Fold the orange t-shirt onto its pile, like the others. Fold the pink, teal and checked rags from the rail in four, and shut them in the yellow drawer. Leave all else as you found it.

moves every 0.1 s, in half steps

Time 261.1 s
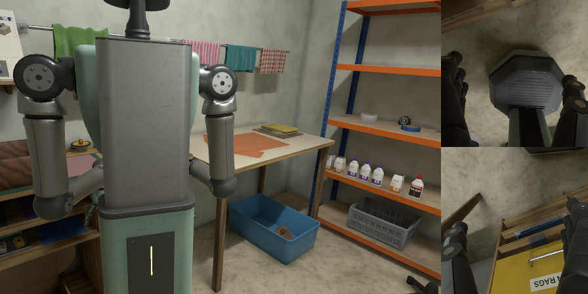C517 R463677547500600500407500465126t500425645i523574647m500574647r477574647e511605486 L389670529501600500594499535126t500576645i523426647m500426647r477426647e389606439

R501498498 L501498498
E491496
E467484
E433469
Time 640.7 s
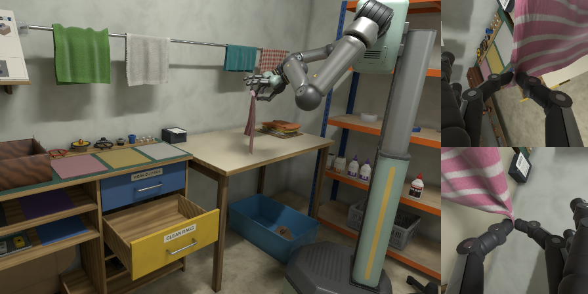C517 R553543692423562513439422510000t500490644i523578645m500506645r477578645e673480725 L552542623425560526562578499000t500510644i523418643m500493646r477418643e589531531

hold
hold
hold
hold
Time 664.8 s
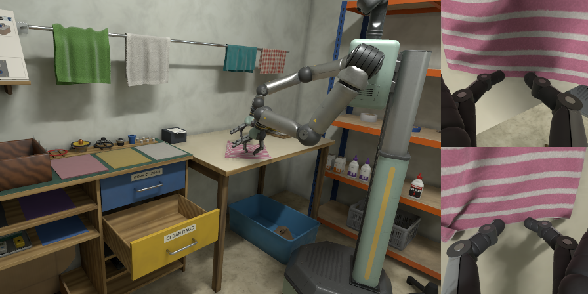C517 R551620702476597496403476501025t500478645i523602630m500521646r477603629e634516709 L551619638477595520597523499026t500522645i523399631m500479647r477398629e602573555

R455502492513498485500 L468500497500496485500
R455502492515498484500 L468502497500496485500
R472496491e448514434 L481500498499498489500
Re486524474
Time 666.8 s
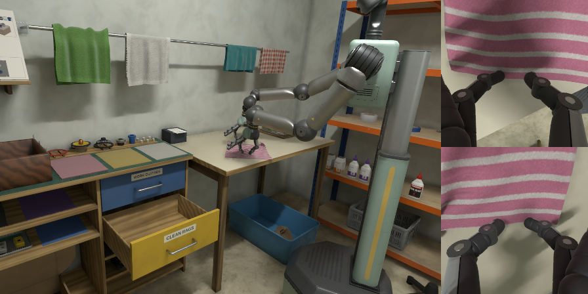C517 R542621702485599504401486498025t500478645i523602630m500521646r477603629e627540688 L545620638487597519599513501026t500522645i523399631m500479647r477398629e601570563

Re507526481
R502498499e511528480
R502498499e510528478
Re510528478
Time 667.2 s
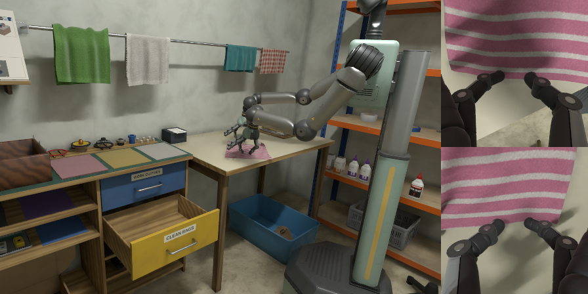C517 R542621702486599504401486498025t500478645i523602630m500521646r477603629e629547683 L545620638487597519599513501026t500522645i523399631m500479647r477398629e601570563

Re509526476
R502496499503500501500e512534468
R496502495505500496500e495512476 L494498496500498496500
R478502495511498491500 L483502497499496487500
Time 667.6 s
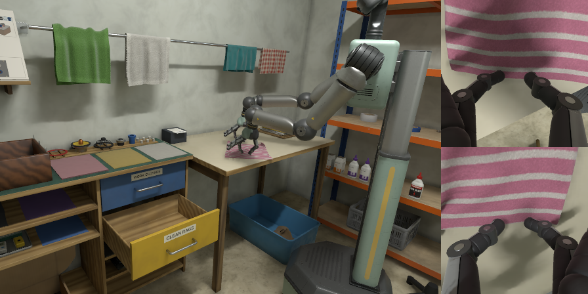C517 R541621701488599506401488498025t500478645i523602630m500521646r477603629e630552678 L544620638489598519599511502026t500522645i523399631m500479647r477398629e600569563

R471506494514498487500 L478506499497496484500
R477510497515498484500 L481512498497498484500
R486514498513500485500 L489514496497498488500
R494514496511500491500 L494516496497498493500
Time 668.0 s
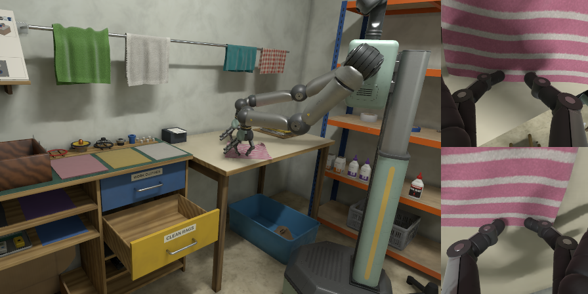C517 R536625702499599516400499496025t500478645i523602630m500521646r477603629e619541675 L540623638500599516600500504026t500522645i523399631m500479647r477398629e595564568

R501510497508500494500 L497514497497500495500
hold
hold
hold
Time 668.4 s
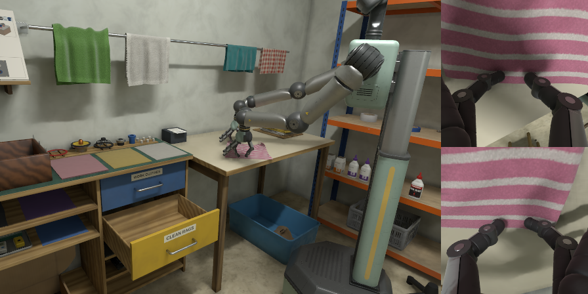C517 R536626702501598518400501496025t500478645i523602630m500521646r477603629e616537673 L540625638502599515600498503026t500522645i523399631m500479647r477398629e593563569

hold
hold
R507496497
hold
R507496497
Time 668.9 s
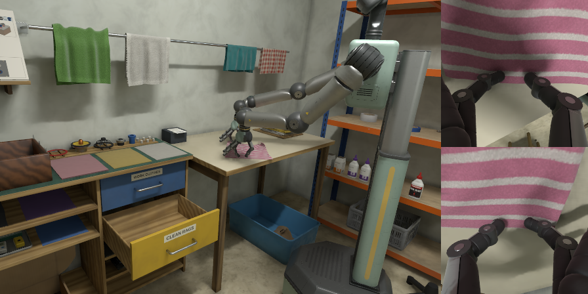C517 R536626702500598518400501496025t500478645i523602630m500521646r477603629e617538673 L540625638502599515600498503026t500522645i523399631m500479646r477398629e593563569

hold
hold
hold
hold
R504500498 L504502498
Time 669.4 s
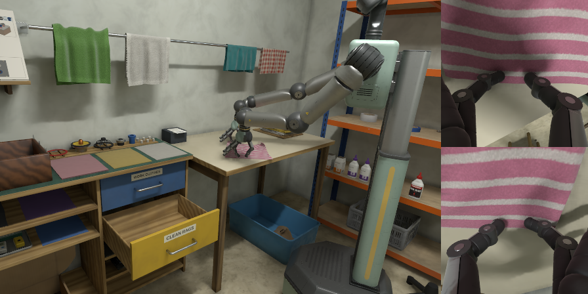C517 R536626702500598518400501496025t500478645i523602630m500521646r477603629e617538673 L540625638502599515600498503026t500522645i523399631m500479647r477398629e593563569

R504502498 L502504499
R505502497 L502504499
R506502499 L504504498
R504502500
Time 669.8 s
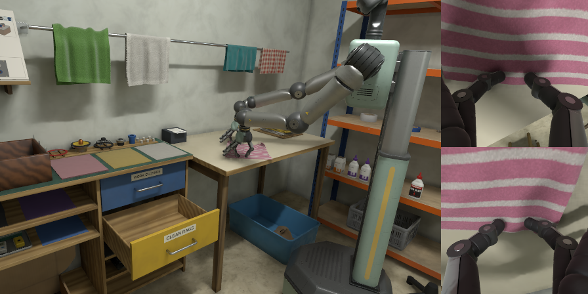C517 R536627702500598518400501496025t500478645i523602630m500521646r477603629e616537673 L540625638501599515600498504025t500523645i523399631m500480646r477398629e592563568

R504504498 Lm500498501
hold
Rm500501501
Rt500501500
Lm500498502
Rm500502502
hold
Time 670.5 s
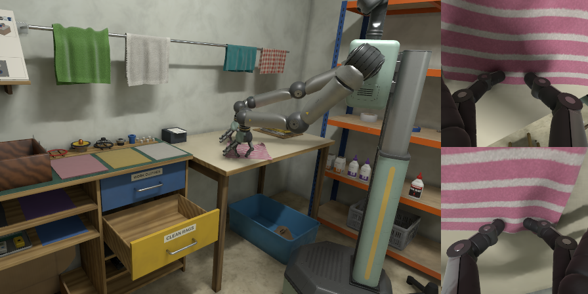C517 R536627702500598518400501496024t500478645i523602630m500519646r477603629e616537672 L540625638501599515600498504025t500522645i523399631m500480646r477398629e592563568

L504506498
hold
Rm500504502 Lm500497502
hold
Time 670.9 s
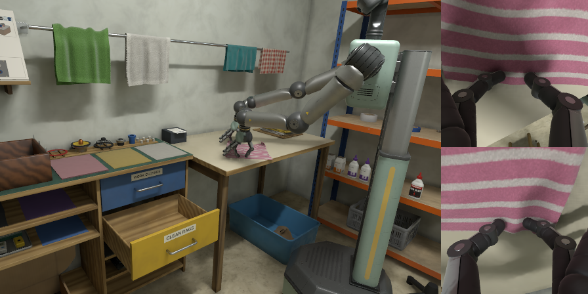C517 R535627702500598518400501496023t500478645i523602630m500519646r477603629e616537672 L540625638501599515600499504025t500522645i523399631m500480646r477398629e592563568

Lm500496502
Rt500502500m500501501 L504506498t500498500i500498498m500502500
L504504498t500494498i500500499m500508497r500502502
Lt500490497i500503502m500514495r500504504
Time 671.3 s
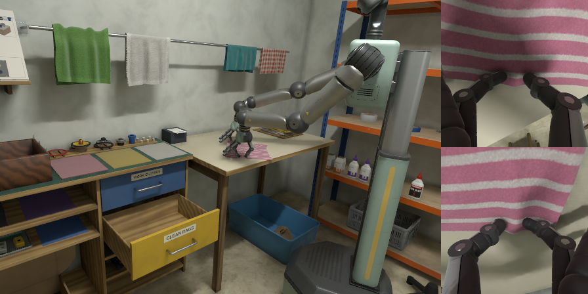C517 R535627702500598518400500496021t500479645i523602630m500518646r477603629e616537672 L540625638501599515600498504021t500521645i523400632m500482646r477398629e592563568

Lt500490497i500505504m500515495r500506505
R511502499t500502499m500499500 L502502499t500492498i500505504r500506505
Rt500506498i500499501m500492498r500498501 Lt500494499i500504503m500506499r500506505
Rt500510497i500496504m500486495r500495504 Lt500498500i500503502m500501501r500507505
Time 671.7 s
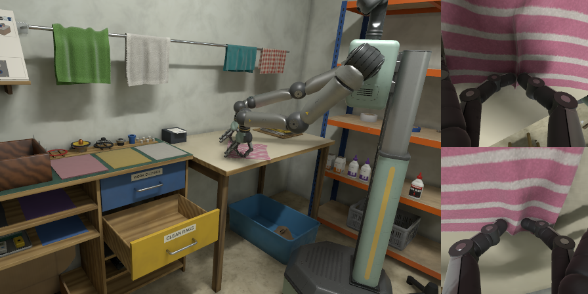C517 R535627702500598518400501496017t500481644i523602630m500516646r477602630e616537673 L540626638502599515600498503001t500513642i523408638m500494642r477404635e592563568

Rt500510497i500492506m500485495r500494505 L502502499t500499501m500499502r500507505
Ri500493506r500494505 Lt500500501i500500499m500498502r500506504
R505500497t500503499i500494505m500498500r500494505 Lt500501501i500498499m500497501
R504500498t500501500i500493505m500501501r500493505 L503504497i500499499m500497501r500501500
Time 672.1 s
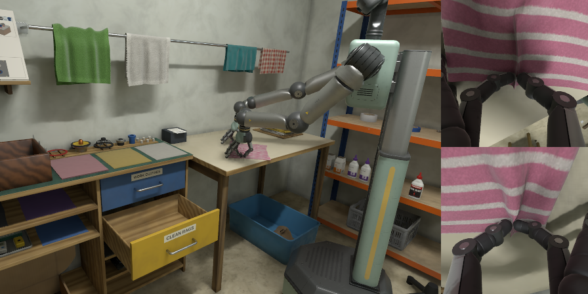C517 R536628702500598518400501496001t500488643i523594637m500506643r477594636e616537673 L540626639502599515600498503003t500512643i523409638m500492644r477412640e592562568

Rt500500501i500497502m500503502r500493505 Lt500502501r500498498
R504502498t500499501i500501499m500504502r500497502 Lt500502502i500497498m500497502r500495496
Rt500499501i500506496m500504502 Li500496497r500494496
Rt500499501i500508494m500504502r500502498 Lt500503502i500496497m500497502r500494496
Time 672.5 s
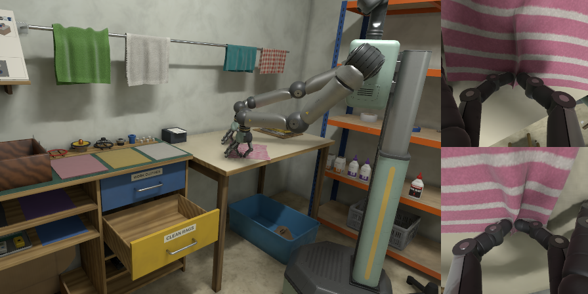C517 R536627702500598518400501496003t500487643i523591639m500508644r477590639e615536672 L540626639502599515600498503003t500512643i523407637m500491645r477407637e592562568

Rt500498501i500508494m500505502r500507495 L501504497i500495496m500495502r500494496
Ri500511491m500503502r500513490 Li500492494r500492494
Rt500502500i500508493m500497500r500508494 Li500492494r500493494
Rt500506498i500502499m500491497r500499500 Lm500495502
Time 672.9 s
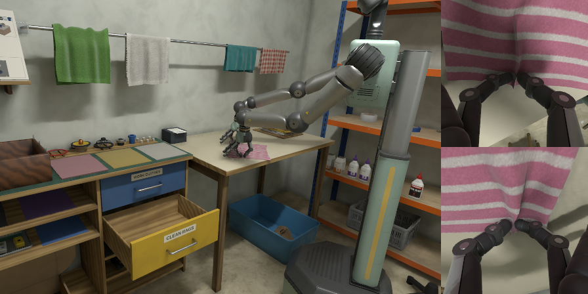C517 R536627702500598518400501496003t500487643i523599632m500508644r477600632e615536672 L540626639502599515600498503005t500513644i523399631m500490645r477400631e592562568

Rt500507498i500495504m500490496r500494505 Lt500503502m500494502
R505502497t500508497i500494505m500491496r500494505 L503504497t500502501m500498501
Ri500494505m500491496r500493505 Lt500498500i500500499m500504499r500501502
Ri500493505 L504504498t500494498i500503502m500511496r500505504
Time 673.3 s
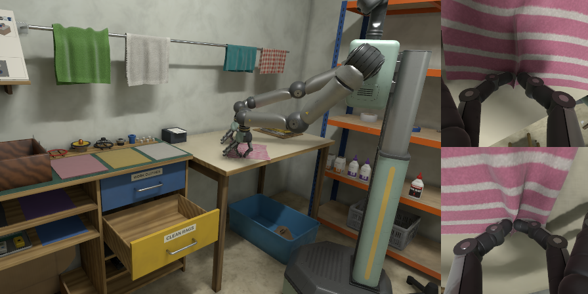C517 R536627702500598518400501496000t500488643i523594636m500506644r477593637e615536672 L540626639502599515600498503005t500513644i523399631m500490645r477397629e592562568

Rr500496503 Lt500492497i500506505m500513495r500506505
Rr500495503 Lt500492497i500506505m500511495r500509507
Ri500497502 Li500505503r500506504
R505504497i500497502r500498501 Li500504502r500503502
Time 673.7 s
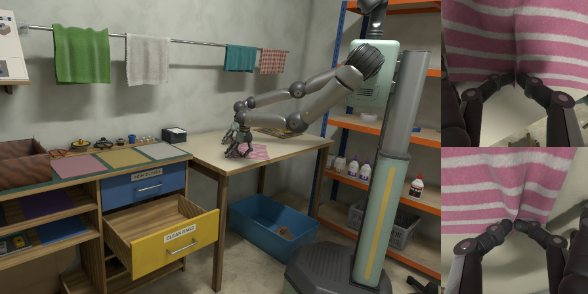C517 R536627702500598518400501496000t500488643i523589640m500506644r477586641e615536672 L540626639502599515600498503000t500511643i523408638m500493644r477410639e592562568

Ri500497502r500498501 Li500503502
Rr500497501 Li500507504r500498499
R505502497
Rr500497502 Li500505503
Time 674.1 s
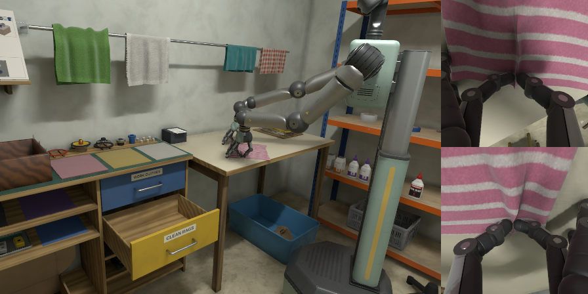C517 R536627702500598518400501496000t500488643i523586642m500506644r477583643e615536672 L540626639502599515600498503000t500511643i523416642m500493644r477412641e592562568

Rr500495502 Li500504502r500499499
Rr500496502
Rr500498501
Rr500498500 Li500502501r500503501
Li500502501r500504502
Rr500499500 Li500502501r500505503
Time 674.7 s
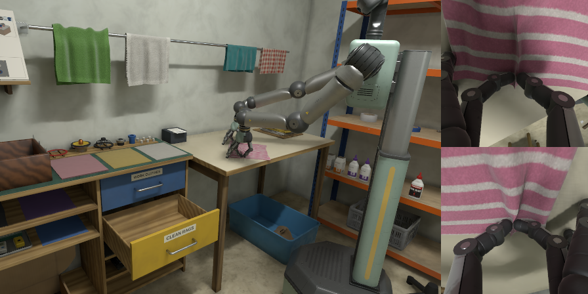C517 R536627702500598518400501496000t500488643i523586642m500506644r477577645e615536672 L540626639502599515600498503000t500511643i523420644m500493644r477415642e592562568

Lr500506503
Lr500505502
R505500497 L501500497i500501500r500503501
R507488497e498482496 L503488497r500504502e497484497
R508470498e497464497 L504472498i500501500r500505502e497466497
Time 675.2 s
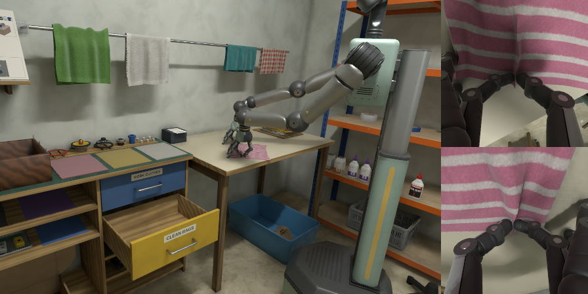C517 R536626702501598518400501496000t500489643i523586642m500506644r477578645e615535672 L540624638502599515600498503000t500511643i523421645m500493644r477420644e592562568

R506452499t500505498m500493497e499456498 L502454499i500501500e496454500
R507440497t500502500m500497500e502458504 L503442497r500502501e497452503
R507444497t500501500i500502499m500499500r500502499e501456502 L504444498e495454504
R505454497t500502500i500503498m500498500r500504498e495454498 L504456498e494456501
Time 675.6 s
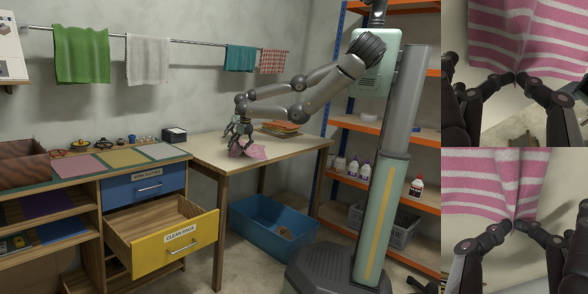C517 R536615703500598518400501496001t500488644i523587641m500506645r477579644e616527673 L540613638501599515600498503000t500511643i523422645m500493644r477422645e593552569

R505460496i500504497r500505498e493452494 L502462499e493456499
R505456496i500504497m500497499e496454495 L501458497e493456499
R505454497t500503499r500503499e497454497 L501456497e494456501
R506456499e494452496 L502458499e493456499
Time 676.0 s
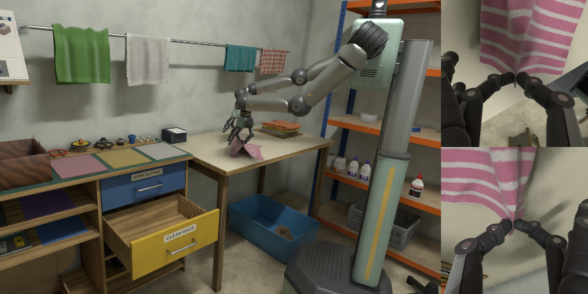C517 R536606702501598518400501496000t500488644i523588641m500507645r477584642e616518673 L540605638502599515600498503000t500511643i523422645m500493644r477422645e593544569

R505466497e490448492 L504468498e491456495
R505480496e489458490 L503482497e490468493
hold
hold
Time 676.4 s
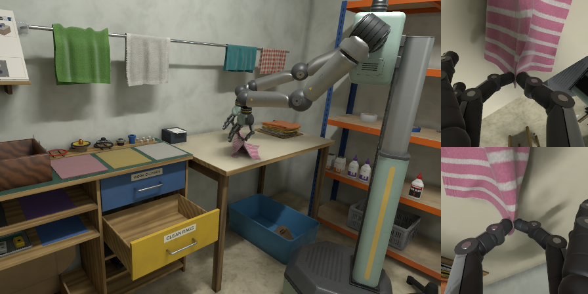C517 R536603702500598518400501496000t500488644i523589640m500507645r477584642e615511672 L540602638502599515600498503000t500511643i523422645m500493644r477422645e592538568

hold
hold
hold
hold
R507496497
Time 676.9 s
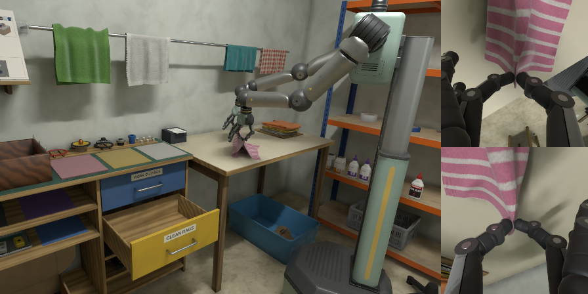C517 R536603703500598518400501496000t500488644i523589640m500507645r477584642e615511672 L540602638502599515600498503000t500511643i523422645m500493644r477422645e593538568

hold
hold
hold
R506480499499500507500 L504484498502500508500
R506466499498498514500 L504468498500500515500
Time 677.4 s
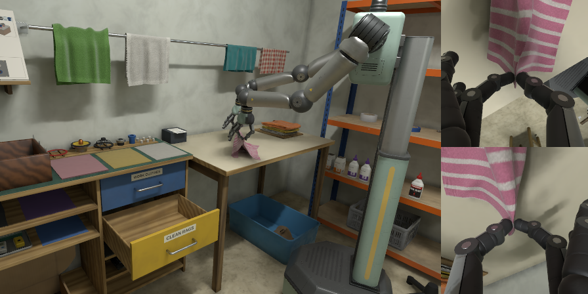C517 R535601702497598518400498496000t500488644i523589640m500507645r477584642e617514674 L540600638498599516600502503000t500511643i523422645m500493644r477422645e593539567

R510456502495498522500t500504499m500496499 L504458498501500522500
R509450500492500526500i500502498m500494498r500498501 L502452499501500526500
R507450501493500528500t500506498i500501499m500492497r500497501 L500452496502500528500
R502452499495498527500t500507497i500501499m500490496r500497502 L497454495502500528500
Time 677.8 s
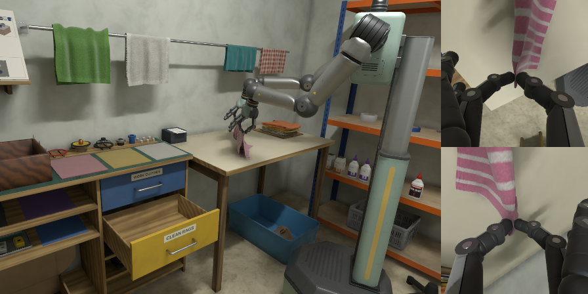C517 R536592702478597513402479495000t500489644i523586642m500506645r477582643e631526679 L539590638479596517598521504000t500511643i523422645m500493644r477422645e598543563

R502458499495498527500t500508497m500489495r500496502 L495460494502500528500
R499462498493498528500t500507497i500503498m500490496 L495464494503500530500
R499468498492498526500t500508497m500489495r500498501 L493468494502500528500
R495470494494498525500m500490496r500498500 L490470492500500524500
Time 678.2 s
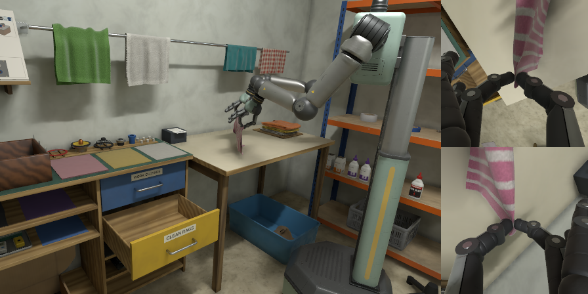C517 R535584702459591508409460495000t500489644i523585642m500506645r477579645e640534681 L537582637459590517591541504000t500511643i523422645m500493644r477422645e594544552

R484472490496500524500t500504499m500495498 L479472488499500522500
R476474487495500522500i500505497r500502499 L470474483497500523500
R467474482496498524500i500505496m500495498r500505498 L461476478497500523500
R461476478496498524500i500505496r500505498 L453478475497500523500
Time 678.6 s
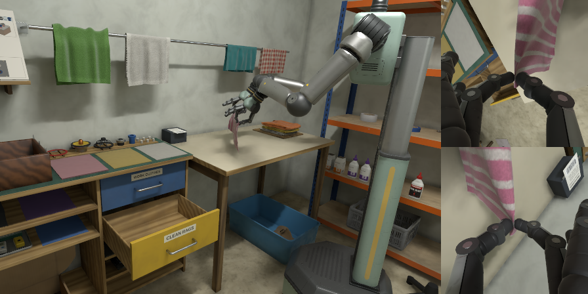C517 R530579699446584505416446496000t500489645i523588641m500506646r477580644e644537681 L531578634446582516584554504000t500511643i523422645m500493644r477422645e584539543

R458478475496498524500i500504497 L451480474497502523500
R456480476494498525500r500502499 L451480474497502523500e432436463
R457484478494498525500 L454484477497500523500
R460490479496500524500 L455488479497500523500
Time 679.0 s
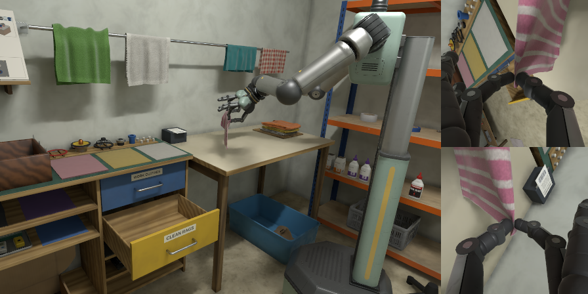C517 R518575694430572500428430498000t500489645i523588641m500507646r477583643e645537679 L519574629431570514571570502000t500511643i523422645m500493645r477422645e571527535

R466498483496500520500 L461498483498500519500
R471506489499500516500t500506498m500493497 L467506486496498515500
R473518495499500512500t500504498m500495498 L472518493496496511500m500512495
R476528496500500509500 L478528499497496508500
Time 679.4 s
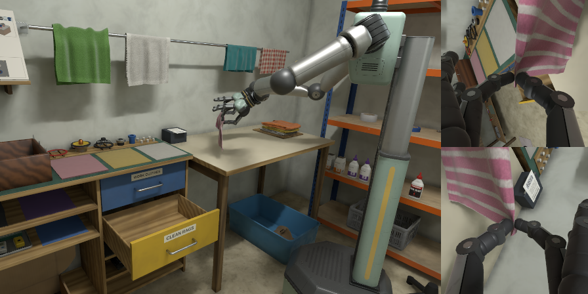C517 R512577692424565499435424499000t500489645i523588641m500507646r477583643e643538677 L512575627424564511564577501000t500511643i523422645m500493645r477422645e564517534

R482526499 L484528503498496505500
R488522499500500504500 L487522501497498503500t500492497
R496512500 L496510500
Rr500501499
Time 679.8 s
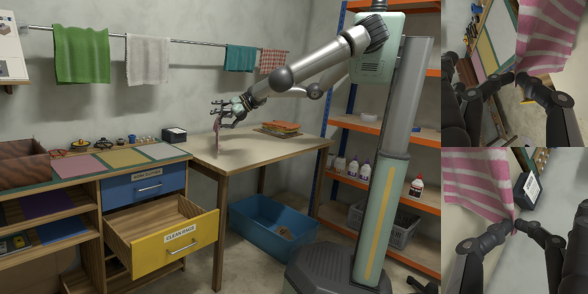C517 R508582692422562499438422499000t500489644i523588641m500507646r477583643e641537676 L509581627422562509562578501000t500511644i523422645m500493645r477422645e563516537

hold
hold
L502500499
hold
